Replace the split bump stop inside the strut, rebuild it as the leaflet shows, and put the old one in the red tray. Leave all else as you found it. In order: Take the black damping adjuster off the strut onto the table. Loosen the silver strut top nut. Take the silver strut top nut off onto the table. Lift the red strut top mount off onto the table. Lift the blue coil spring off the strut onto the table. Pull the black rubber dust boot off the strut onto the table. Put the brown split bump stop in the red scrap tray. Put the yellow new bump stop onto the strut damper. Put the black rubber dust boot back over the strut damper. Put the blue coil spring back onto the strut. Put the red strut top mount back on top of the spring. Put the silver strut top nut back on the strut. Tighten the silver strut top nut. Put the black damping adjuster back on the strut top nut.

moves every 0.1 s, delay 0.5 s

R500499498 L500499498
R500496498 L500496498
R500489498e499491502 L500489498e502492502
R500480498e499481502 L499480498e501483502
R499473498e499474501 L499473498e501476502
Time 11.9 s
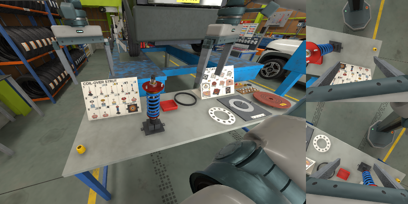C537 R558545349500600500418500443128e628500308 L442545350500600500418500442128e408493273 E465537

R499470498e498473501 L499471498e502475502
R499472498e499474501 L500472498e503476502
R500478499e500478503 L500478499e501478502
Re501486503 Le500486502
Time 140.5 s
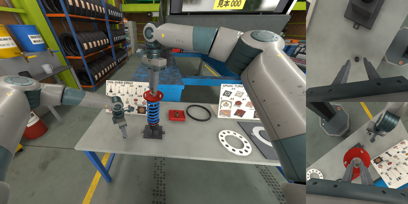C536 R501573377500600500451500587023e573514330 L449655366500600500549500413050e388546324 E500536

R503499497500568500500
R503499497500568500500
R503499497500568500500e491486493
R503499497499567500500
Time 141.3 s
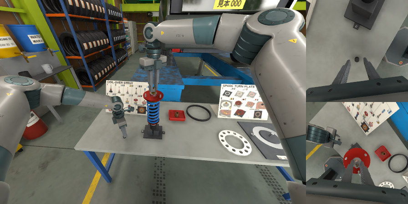C536 R502573377500600500591500541023e571504326 L449655366500600500549500413050e388546324 E500536

R501500497500568500500
R501500497500567500500
R501500497500567500500
R501500497500564501515
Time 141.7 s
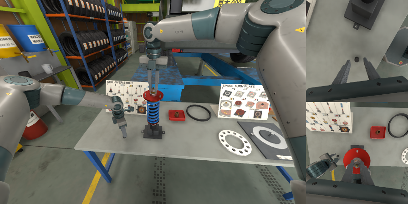C536 R502573377500600500592500460023e568499322 L449655366500600500549500413050e387546324 E500536

R501499497500545501500
R501499498
R501498499500507500500e493501500
R501500499500497500500
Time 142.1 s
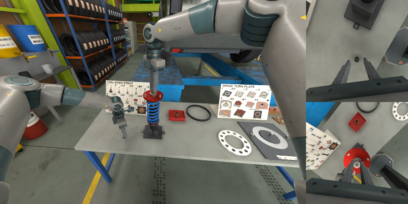C536 R502573377500600500542500409023e564494319 L449656366500600500549500413050e387546324 E500536

R501499499500477500500e509516512
R501499498500455500500
R502499499500440500500
R502500499500434500500
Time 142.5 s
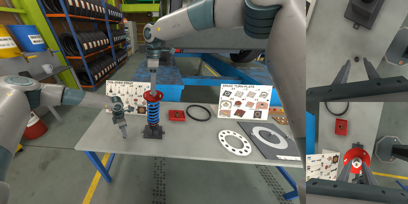C536 R502573377500600500493500400038e561490316 L449656366500600500549500413050e387546324 E500536

R501499499500433500500
R501499499500432500500
R501499499500432500500
R501499499500433500500e505518510
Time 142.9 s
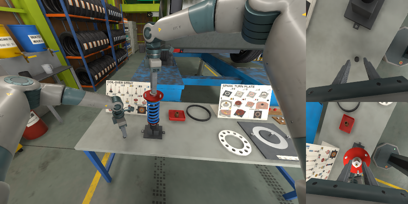C536 R502573377500600500536500407038e565494320 L449655366500600500549500413050e387546324 E500536

R502499499500433500500
R501499499500433500500
R501499498500432500500
R501500498500433500500e502515508
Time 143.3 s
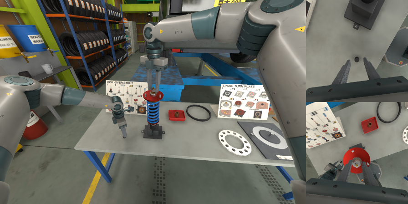C536 R502573377500600500593500464038e569501324 L449655366500600500549500413050e387546324 E500536

R501500499500435501500e501511505
R501499499500437500500
R501499498500436500500
R501499498500435500500
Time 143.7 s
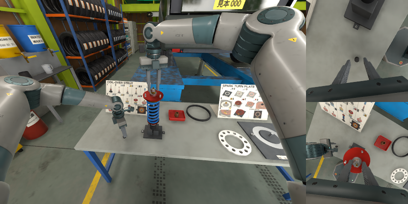C536 R502573377501600500589500545038e571507327 L449655366500600500549500413050e387546324 E500536

R501500499500433500500
R501499499500433500500e499514507
R501499499500433500500
R501499498500433500500
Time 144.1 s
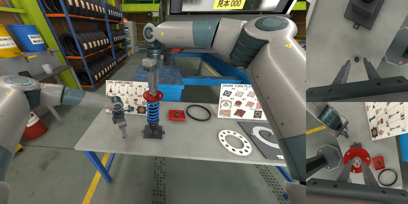C536 R502573377501600500530500595038e572510329 L449655366500600500549500413050e387546324 E500536

R501500498500432500500
R501500499500432500500e498512505
R501499499500432500500
R501499499500433500500
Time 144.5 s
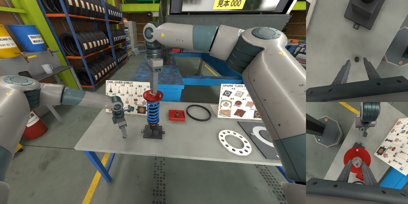C536 R502573377500600500451500587038e573515331 L449655366500600500549500413050e387546324 E500536

R501499498500433500500
R501499498500434500500
R501499499501451500500
R501499499501473500500
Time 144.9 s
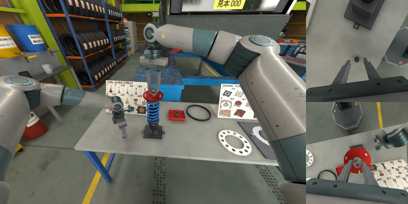C536 R502573377500600500402500522038e573519332 L449655366500600500549500413050e387546324 E500536

hold
R501499498500498500462
hold
hold
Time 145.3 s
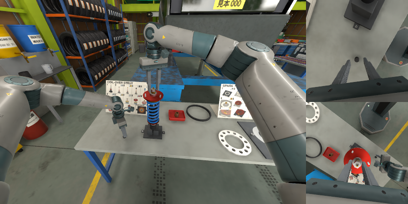C536 R502573377500600500415500448038e574523334 L449655366500600500549500413050e387546324 E500536

R501499499
hold
hold
hold
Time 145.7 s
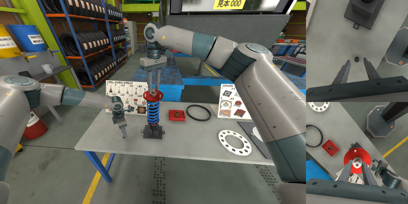C536 R502573377500600500420500441023e574524334 L449655366500600500549500413050e387546324 E500536

hold
hold
R500499499
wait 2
R500499499500523500500
R500499499500547500500e496492498
R501499499500563500500
R501499500500567500500
R501500500500567500500
R501500500500568500500
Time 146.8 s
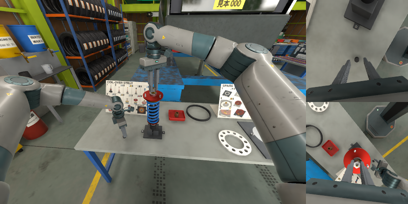C536 R501573377500600500416500446023e573523334 L449655366500600500549500413050e387546324 E500536

R502500500500568500500e497489496
R502500499500568500500
R502500499500568500500
R502500499500568500500
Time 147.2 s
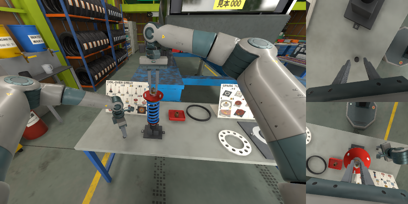C536 R501573377500600500402500522023e573520333 L449655366500600500549500413050e387546324 E500536

R502500499500568500500
R502500498500568500500e496488495
R503500498500568501500
R503500498500567501500
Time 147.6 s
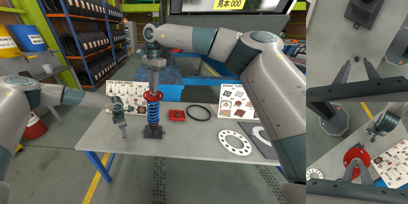C536 R501573377500600500451500587023e573515331 L449655366500600500549500413050e388546324 E500536

R503500498500567500500e494487494
R502500497499567500500
R502500497499568500500
R502500497499568501500
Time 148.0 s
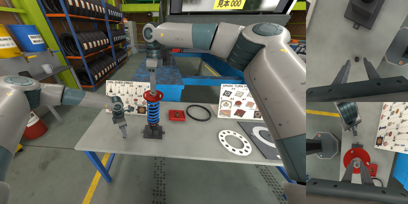C536 R501573377500600500531500595023e572511329 L449656366500600500549500413050e388546324 E500536

R502500497500568501500
R501500496500567501500e490485492
R501500496500567501500
R501500496500567501500
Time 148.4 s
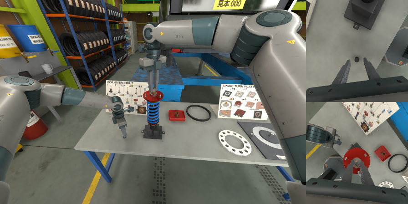C536 R501573378500600500591500541023e570505326 L449656366500600500549500413050e388546324 E500536

R501500497500568501500
R500500497500568501500
R500500497500568501500
R500500497500564501515e483486490
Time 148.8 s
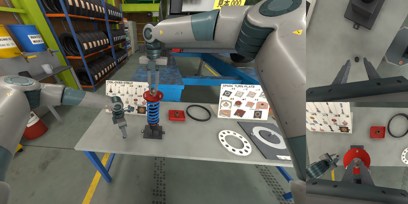C536 R502573378500600500592500460023e568499323 L449656366500600500549500413050e387546324 E500536

R500500498500544501500
R500500498500522500500
hold
R501498499500498500500
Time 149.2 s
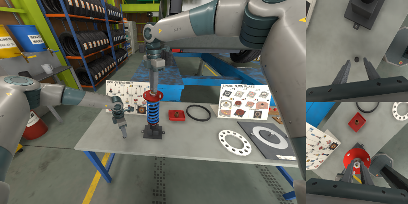C536 R502573377500600500532500405023e564494319 L449655366500600500549500413050e387546324 E500536

R501499499500477500500
R501499498500455500500
R501499498500439500500
R502499499500434500500
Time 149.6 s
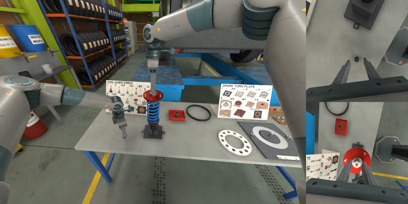C536 R502573377500600500493500400038e561490317 L449655366500600500549500413050e388546324 E500536

R502499499500433501500
R501500499500433500500
R501499498500433500500e507519512
R501499498500432500500
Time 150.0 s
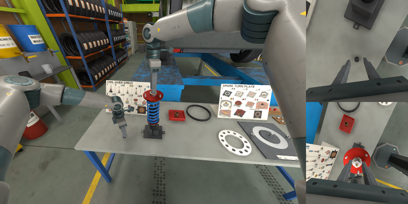C536 R501573377500600500536500407038e564494319 L449655366500600500549500413050e387546324 E500536

R501499499500432500500
R501500499500433500500
R501500499500433500500e503518509
R501500499500433500500
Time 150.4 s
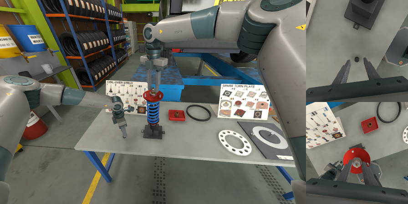C536 R501573377500600500593500464038e568500323 L449655366500600500549500413050e387546324 E500536

R501499498500432500500
R501499498500432500500
R501499499500433500500
R501499499500433500500e501514507
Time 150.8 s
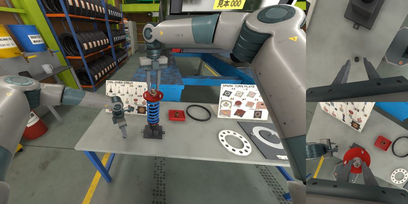C536 R501573377500600500590500545038e571506327 L449655366500600500549500413050e387546324 E500536

R502499499500433500500
R501499498500432500500
R501500498500432500500
R501500499500432500500
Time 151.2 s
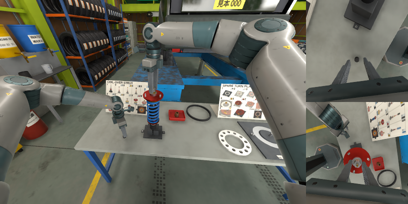C536 R501573377500600500527500596038e572511329 L449655366500600500549500413050e387546324 E500536

R501500499500433500500e497512505
R501499499500433500500
R501499498500433499500
R501499498500432499500
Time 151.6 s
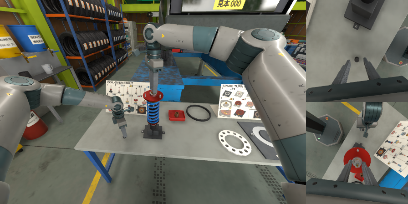C536 R501574377500600500447500585038e573516331 L449656366500600500549500413050e387546324 E500536

R501499499500432500500
R501499499500436500500
R501499499500456500500
R501499498501478500500
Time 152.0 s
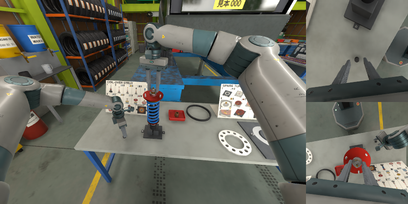C536 R502573377500600500402500518038e573520333 L449655366500600500549500413050e387546324 E500536

hold
R501499499500499500462
R501499499500500500500
hold
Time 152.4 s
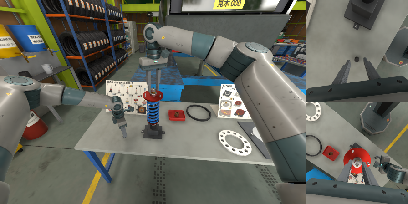C536 R502573377500600500416500446038e573524334 L449655366500600500549500413050e387546324 E500536

hold
hold
hold
R501499499500523500500e498496499
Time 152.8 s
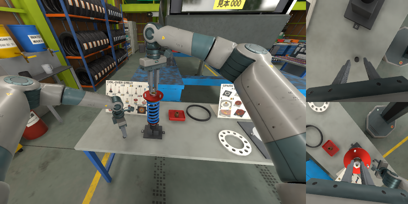C536 R502573377500600500419500441023e573524334 L449655366500600500549500413050e387546324 E500536

R501499499500546500500
R501499499500562500500
R501499499500567500500
R501499499500568500500e497489496
R501499499500568500500
R501500499500567500500
R502500499500567500500
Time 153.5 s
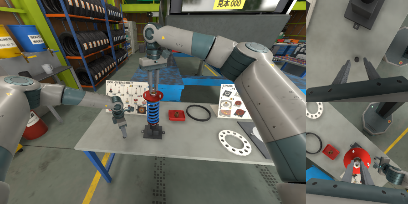C536 R502573377500600500404500471023e573522334 L449655366500600500549500413050e387546324 E500536

R502500499500568500500
R502500499500568500500
R502500499500568500500e497489495
R502500498500567500500
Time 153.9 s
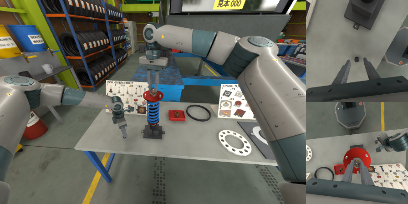C536 R501573377500600500414500551023e573518332 L449655366500600500549500413050e387546324 E500536

R502500498500567500500
R502500498500568500500
R502500498500568500500e495487494
R502500498500568500500
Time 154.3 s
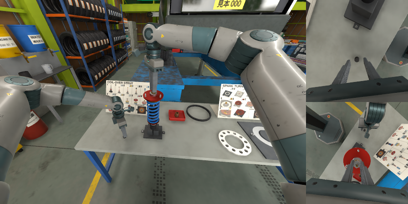C536 R501573377501600500480500598023e572514330 L449655366500600500549500413050e388546324 E500536

R502500497500567500500
R502500497500567500500
R501500497500567500500
R501500497500568500500e490485492
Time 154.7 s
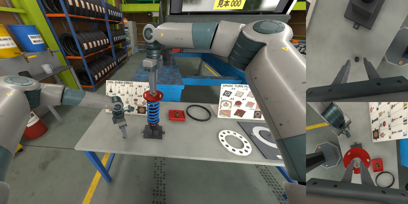C536 R501574377500600500559500581023e571509328 L449656366500600500549500413050e387546324 E500536

R501500497500568500500
R501500497500568500500
R501500497500567500500
R501500497500567500500
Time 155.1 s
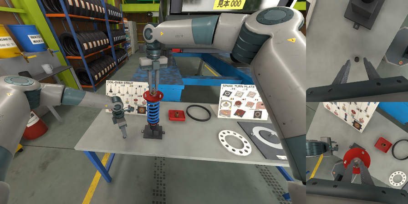C536 R502574377500600500599500511023e570504325 L449656366500600500549500413050e388546324 E500536

R500500497500567500500
R500500498500564500515e483486489
R500500498500544500500
R500500498500522500500
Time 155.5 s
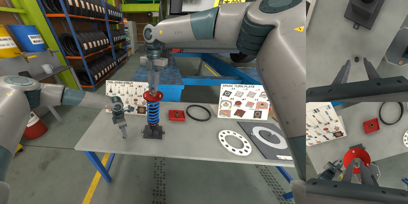C536 R502574377500600500575500433023e567497322 L449656366500600500549500413050e387546324 E500536

hold
R502499499500498500500
R502498499500477500500
R501498498500455500500
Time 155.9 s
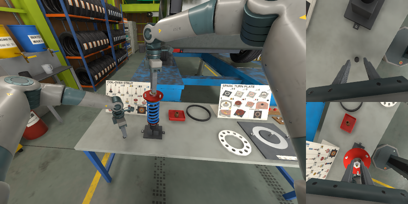C536 R501574377500600500505500400037e562492318 L449655366500600500549500413050e387546324 E500536

R501499499500439500500
R502500499500434500500
R502500499500433500500
R501499499501433500500
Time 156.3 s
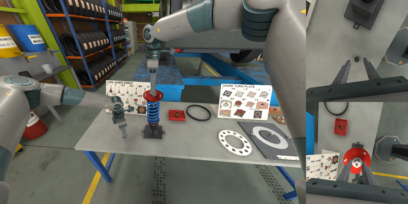C536 R502574377500600500496500400038e562492318 L449655366500600500549500413050e387546324 E500536

R501499498500433500500e508519511
R501499498500433500500
R501499499500432500500
R501500499500432501500
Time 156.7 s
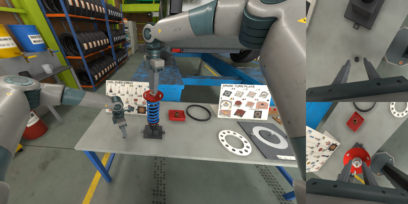C536 R501574377500600500563500422038e567498322 L449655366500600500549500413050e387546324 E500536

R501499499500433500500e503517509
R501500498500433500500
R501499498500433500500
R501499498500432500500
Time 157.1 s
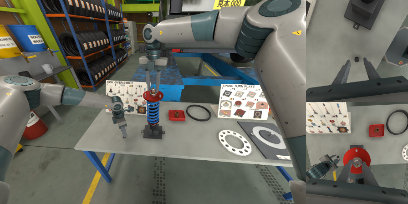C536 R501574377500600500600499494038e570504326 L449655366500600500549500413050e387546324 E500536

R501499499500432500500e500515507
R501500499500433500500
R501499499500433500500
R501499499500433500500
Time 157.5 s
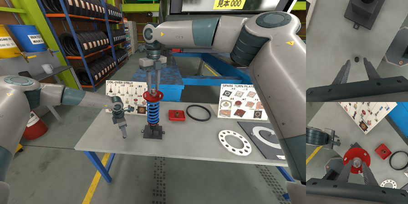C536 R501574377500600500571500570038e572509328 L449655366500600500549500413050e387546324 E500536

R501499498500432500500
R501500499500432500500
R501499499500432500500e498510504
R501499499500433500500
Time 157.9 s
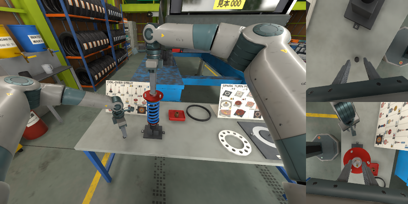C536 R501574377500600500496500600038e573514330 L449655366500600500549500413050e387546324 E500536

R501499498500433499500
R501499498501433499500
R501499498500432500500
R501500499500436500500
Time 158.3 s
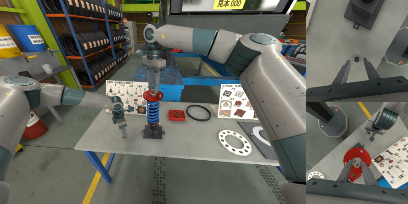C536 R502574377500600500423500564038e573519332 L449655366500600500549500413050e387546324 E500536

R501500499500456500500
R501500499500478500500
hold
R500498498500498500462
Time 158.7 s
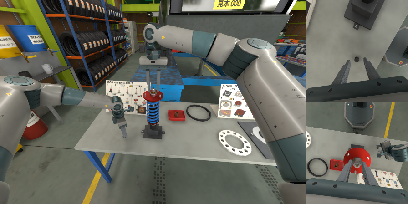C536 R502574377500600500401500487038e573522334 L449655366500600500549500413050e387546324 E500536

hold
hold
hold
hold
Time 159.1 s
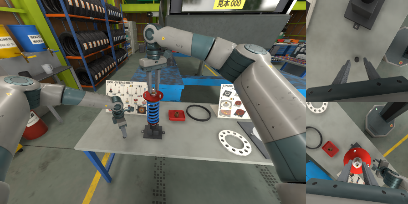C536 R502574377500600500419500441038e573524334 L449655366500600500549500413050e387546324 E500536

hold
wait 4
R501498498500523500500
R501498498500545500500
R501498498500560500500e498490497
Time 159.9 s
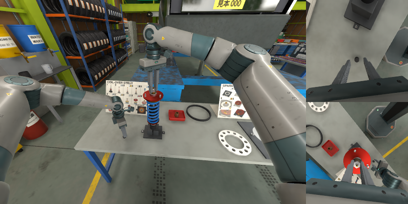C536 R501574377500600500420500441023e573524334 L449655366500600500549500413050e387546324 E500536

R501498498500563500500
R501498498500564500500
R501498498500564500500
R501498498500565500500
R501498498500565500500
